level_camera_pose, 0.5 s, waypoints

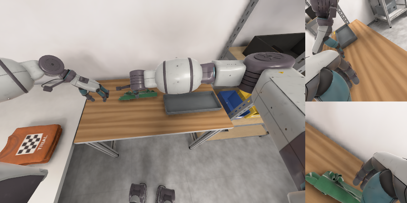R -107 557 466, -2 100 3, -17 -3 98, 49, tips 22 23 153, 30 93 154, 5 93 154. L -326 519 380, 1 100 -1, -100 0 -8, 48, tips 22 -24 153, 30 -92 155, 6 -92 154. Camera 1432, 0 82 57, 100 0 0
R473639366498600503483497598049t500500500i500500500m500500500 L419630345501600499400500492048t500500500i500500500m500500500

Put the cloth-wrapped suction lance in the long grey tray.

R474643364499600503485497599049 L418629345500600500400500493048
